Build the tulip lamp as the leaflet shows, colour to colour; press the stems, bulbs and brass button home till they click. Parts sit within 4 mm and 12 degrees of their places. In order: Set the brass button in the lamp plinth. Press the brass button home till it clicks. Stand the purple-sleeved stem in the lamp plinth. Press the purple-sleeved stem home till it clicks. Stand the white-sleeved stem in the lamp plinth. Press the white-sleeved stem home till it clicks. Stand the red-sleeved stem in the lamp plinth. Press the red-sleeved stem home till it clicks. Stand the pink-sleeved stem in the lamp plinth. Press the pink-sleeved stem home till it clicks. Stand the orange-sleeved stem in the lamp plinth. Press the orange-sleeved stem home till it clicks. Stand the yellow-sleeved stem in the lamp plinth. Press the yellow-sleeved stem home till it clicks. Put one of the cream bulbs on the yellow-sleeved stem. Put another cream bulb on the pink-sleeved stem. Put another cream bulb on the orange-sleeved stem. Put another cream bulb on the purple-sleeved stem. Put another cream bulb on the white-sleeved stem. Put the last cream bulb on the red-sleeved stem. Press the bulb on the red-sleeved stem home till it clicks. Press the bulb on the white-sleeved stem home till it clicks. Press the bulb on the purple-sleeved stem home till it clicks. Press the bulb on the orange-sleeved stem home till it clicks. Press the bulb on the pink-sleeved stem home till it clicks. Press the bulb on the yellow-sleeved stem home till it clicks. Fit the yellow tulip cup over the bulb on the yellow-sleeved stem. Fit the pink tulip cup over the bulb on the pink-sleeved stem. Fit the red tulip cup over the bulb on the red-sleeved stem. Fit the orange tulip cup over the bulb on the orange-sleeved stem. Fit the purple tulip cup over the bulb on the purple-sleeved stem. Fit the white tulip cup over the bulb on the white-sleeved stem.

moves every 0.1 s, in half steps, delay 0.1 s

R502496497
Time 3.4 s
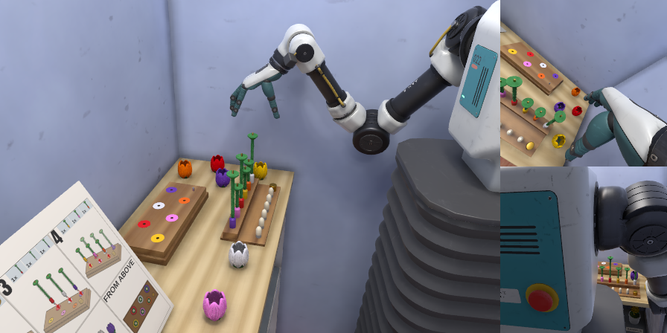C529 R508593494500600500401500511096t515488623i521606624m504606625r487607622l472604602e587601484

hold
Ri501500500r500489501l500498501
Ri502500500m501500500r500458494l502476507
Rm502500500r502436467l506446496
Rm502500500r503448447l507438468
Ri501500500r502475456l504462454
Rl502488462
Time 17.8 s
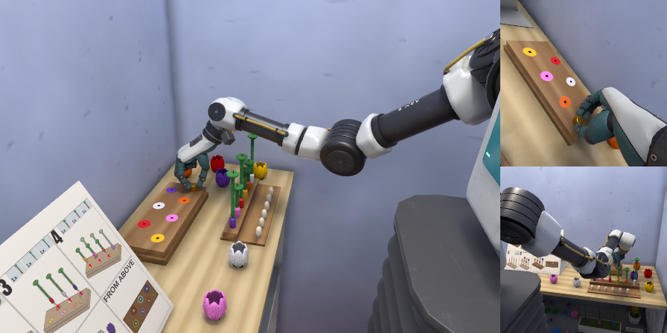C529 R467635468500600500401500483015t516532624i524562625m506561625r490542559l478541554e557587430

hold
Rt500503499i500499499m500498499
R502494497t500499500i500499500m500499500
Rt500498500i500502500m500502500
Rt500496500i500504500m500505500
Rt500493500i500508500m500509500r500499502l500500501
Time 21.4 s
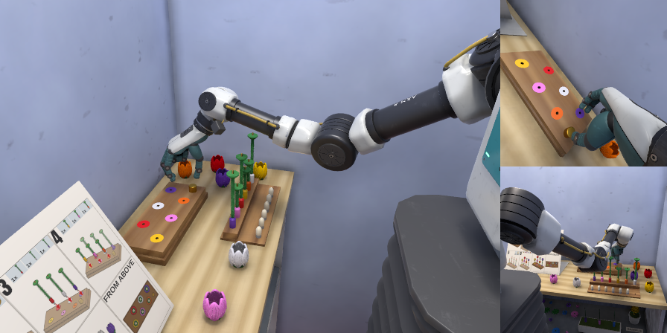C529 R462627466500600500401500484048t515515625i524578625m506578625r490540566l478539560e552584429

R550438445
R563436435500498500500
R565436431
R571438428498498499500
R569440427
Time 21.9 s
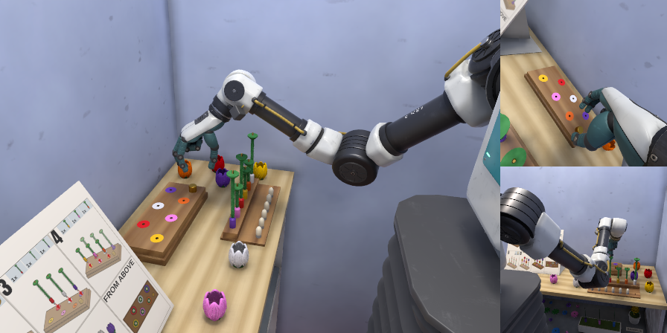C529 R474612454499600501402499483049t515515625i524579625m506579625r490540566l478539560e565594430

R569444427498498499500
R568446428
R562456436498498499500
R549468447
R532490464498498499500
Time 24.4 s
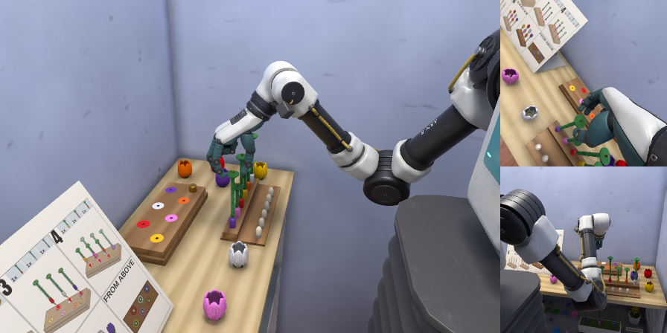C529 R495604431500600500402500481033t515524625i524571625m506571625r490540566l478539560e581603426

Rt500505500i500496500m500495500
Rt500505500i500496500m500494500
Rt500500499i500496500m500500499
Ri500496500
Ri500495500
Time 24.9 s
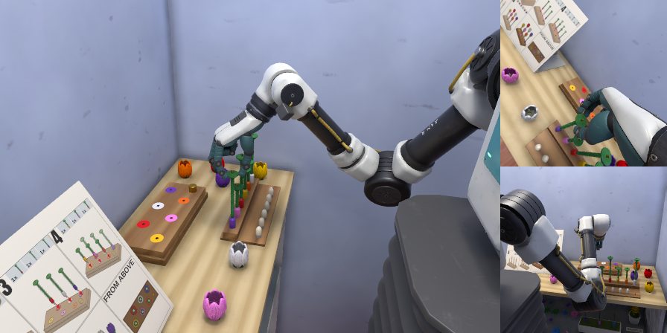C529 R495605432500600500402500481024t515527625i524566625m506566626r490540566l478539560e581603426

Rt500505499i499500500m500497500
R502492497t500507499r500500498l501500498
R502482497r500500497
R500472497t500505499i500499499l500500497
R500464497i500498499r500500498
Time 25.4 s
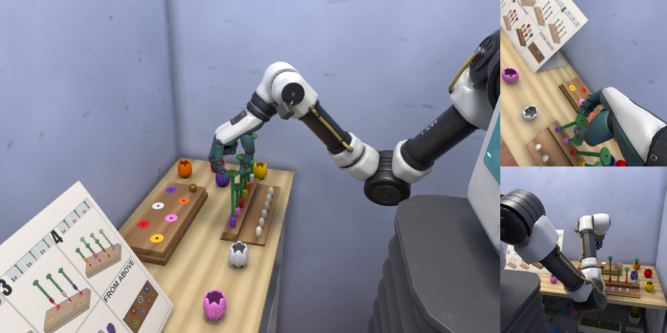C529 R495603432500600500402500481023t515528624i524566626m506567626r490540564l479539558e580603426

R494458501t500503500m500497499r499501498l500501498
R490458507500504500500
R472462521500510500500
R448470541500512500500
R426478557500512500500
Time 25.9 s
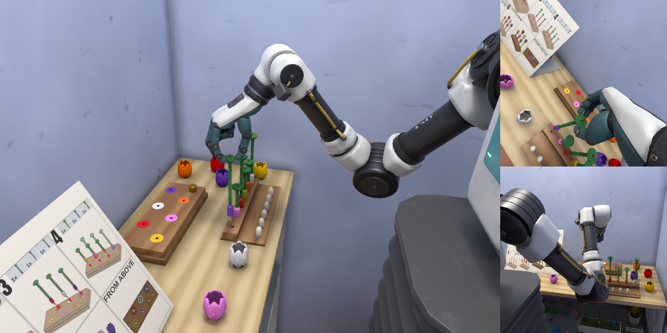C529 R493594434500600500401500484023t515528625i524565625m507566626r490541562l479540556e574599428

R414484566500514500500
R412488569500514500500
R411490571502514501500
R412492572502514501500
R412494572503514502500
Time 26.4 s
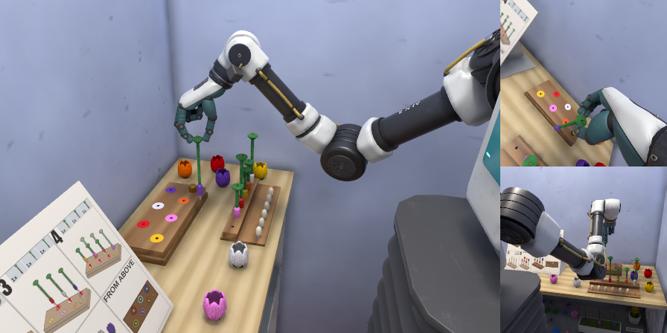C529 R472591450501600499400501495022t515528625i524565625m507566625r490541562l479540556e555588428

R419498567503514502500
R430506555503514502500
R450512540502512501500
R475518521502508501500
R491516506502506501500
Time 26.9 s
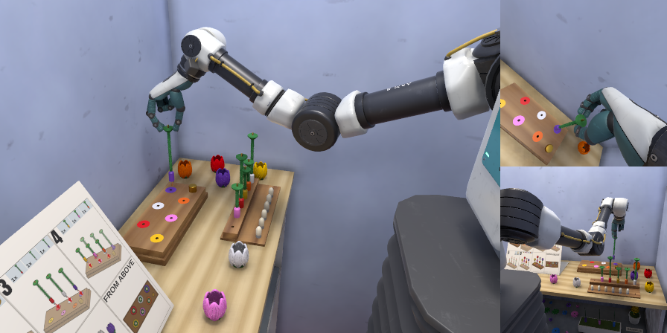C529 R452593466501600499400501507022t515528625i524565625m507566625r490541562l479540556e540570427

hold
hold
R502498497502500501500
hold
R503498500
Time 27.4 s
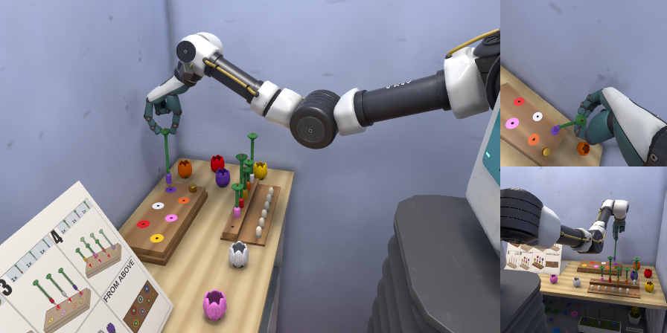C529 R451595467500600500400500509022t515529625i524565625m507566625r490541562l479540556e539570426

R504498505
R504502508
R504502508
R502502504
R502504501
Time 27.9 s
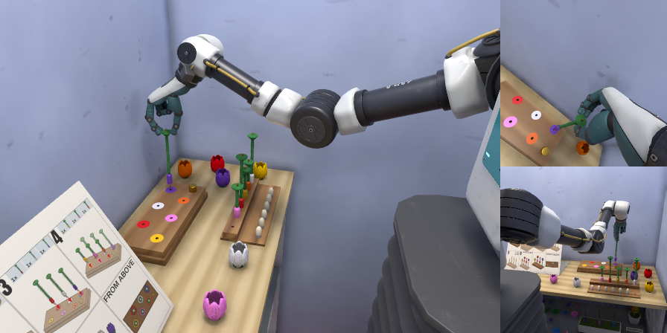C529 R451596469500600500400500509022t515529625i524565625m507566625r490541562l479540556e539570427

R502508497
R502508497
R502506497
hold
hold
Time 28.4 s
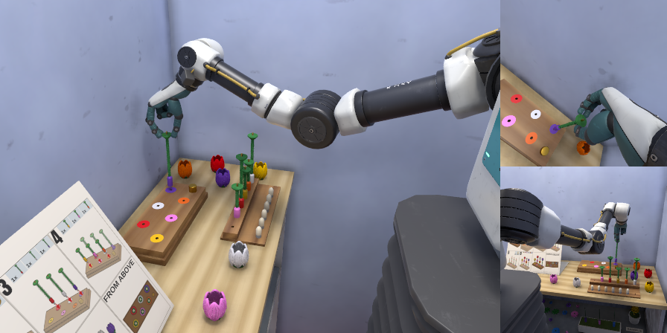C529 R451599469500600500400500509022t515529625i524565625m507566625r490541562l479540556e540570427

hold
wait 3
R505496496
hold
hold
R501494498
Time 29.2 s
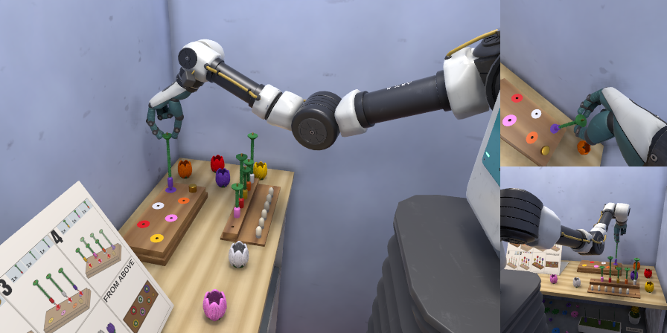C529 R452599469500600500400500509022t515529625i524565625m507566625r490541562l479540556e540571427

hold
hold
R502502494
R502506491
R501510488
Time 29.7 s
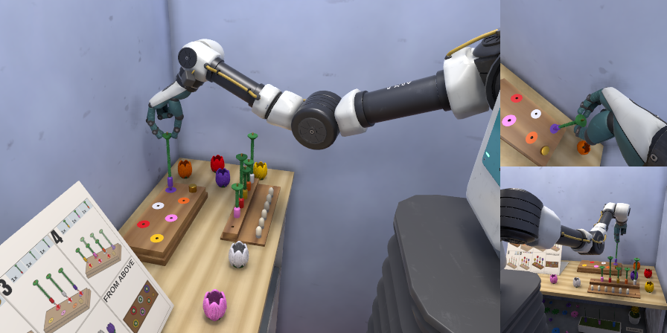C529 R451599469500600500400500509022t515529625i524565625m507566625r490541562l479540556e540571427

R500506490
R500502493
R501498496
hold
hold
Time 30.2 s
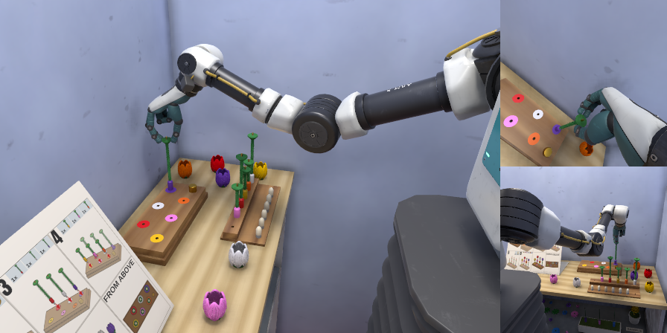C529 R451602468500600500400500509022t515529625i524565625m507566625r490541562l479540556e540572426

hold
Rt500502499
R502494497t500499500i500501500m500499500
Rt500498500i500502500m500502500
Rt500496500i500505500m500505500
Rt500491500i500508500m500509500r500500501l500500501
Rt500493500m500507500r500500502l500500502
Rm500504500l500499503
Rr500500502
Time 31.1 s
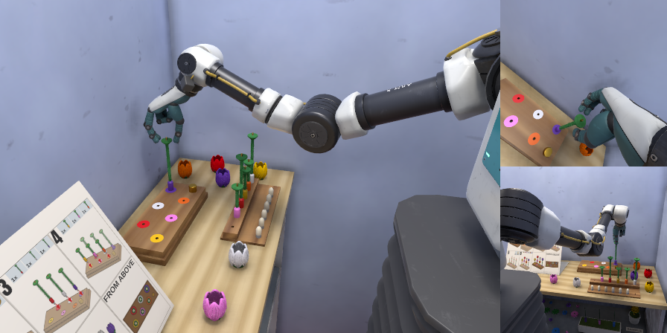C529 R451601468500600500400500509037t515521625i524572625m507573626r490541563l478540556e540572426

R504488498r500500502
R505476496l501500501
R514474495r500499501
R528482493
R532496494
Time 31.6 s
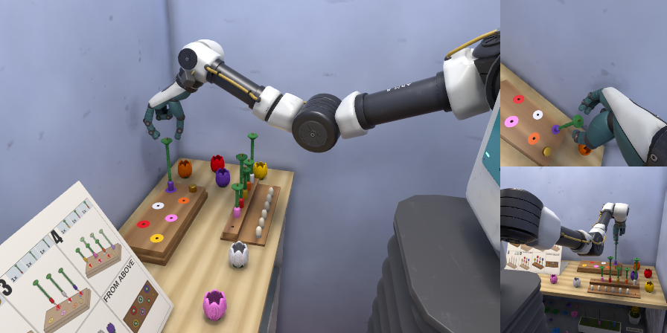C529 R452598468500600500400500509040t515519625i524573625m507574626r490541565l479539559e541572427

R524504495
R511512495
R506520495
R504526495
R506536495
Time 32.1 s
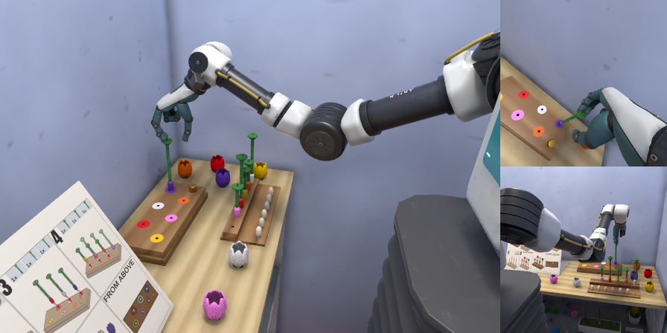C529 R456600467500600500400499509039t515519625i524573625m506573625r490540566l479539559e545577428

R508548496i500501501
R510558497
R508550496
R506528499i500502502m500502502
R503506500
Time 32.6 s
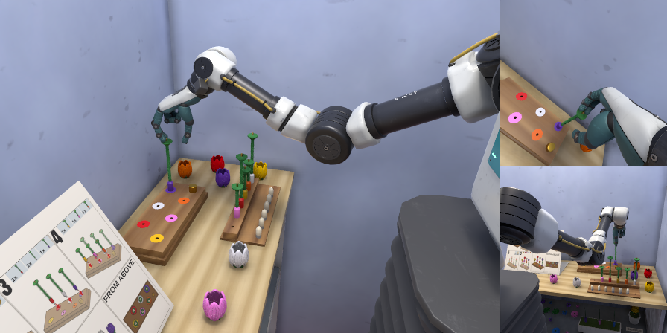C529 R456601467494600501401494509039t515519625i524573624m506573624r490540566l479539559e547579428

R500486500m500501502
R500478497
Rm500500501
R503486492i500499500m500499500
Ri500499499m500499499
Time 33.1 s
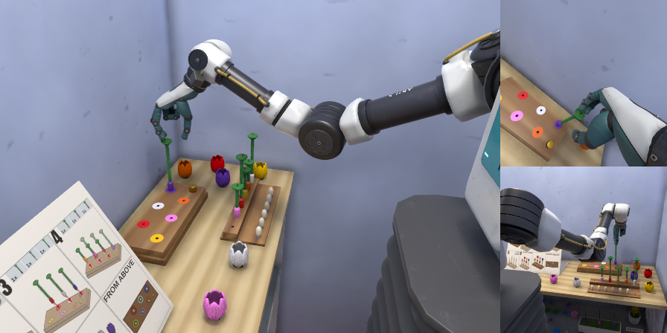C529 R456598468500600500400500509041t515519625i524575626m506575627r490540566l479539559e544576428

hold
R501494498t500496500i500504500m500504499
R501484498t500495500i500505500m500505500
R503474500500502500500
R509464502500506503500m500502500
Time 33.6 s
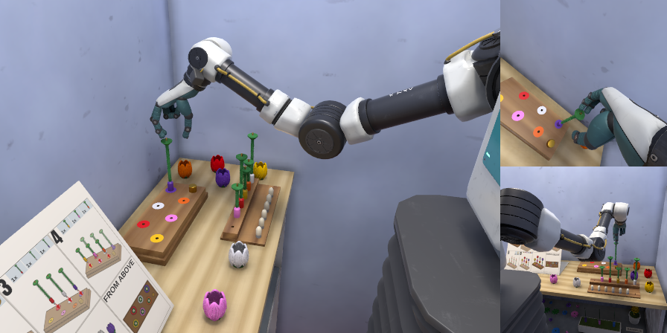C529 R456597467500600500400500509046t515517625i524577626m506577625r490540566l479539559e544576428

R520464503500512503500i500501500
R548470513499518502500
R573482522500522500500
R595492533500524500500
R604500534500524500500
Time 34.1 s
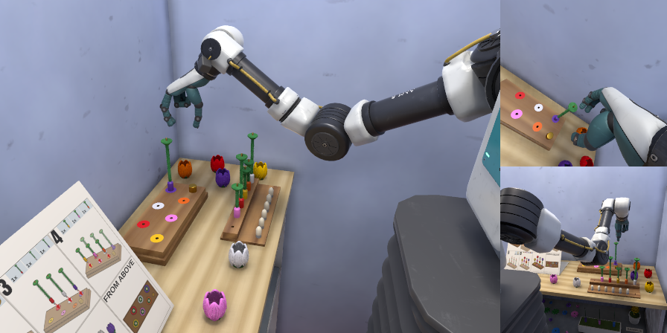C529 R465590470499600500402499521050t515515625i524579625m506579625r490540566l479539559e550580432

R607504537498524499500
R607506534500522497500
R607508534500522497500
R602510533500524497500
R590516529500524497500
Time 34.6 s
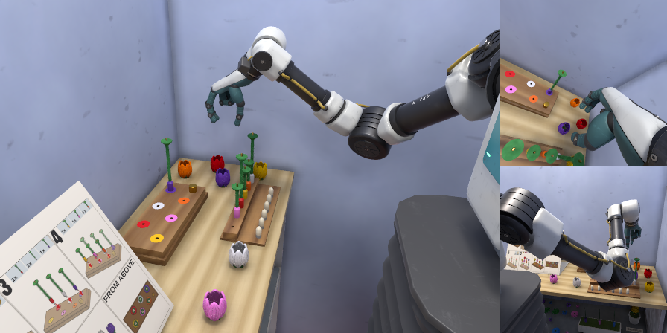C529 R491592480499600500409499541050t515515625i524579625m506579625r490540566l479539559e579585449

R572522521500522500500
R543524512500516500500
R519522504499510502500
R503514500
R500504497500502500500
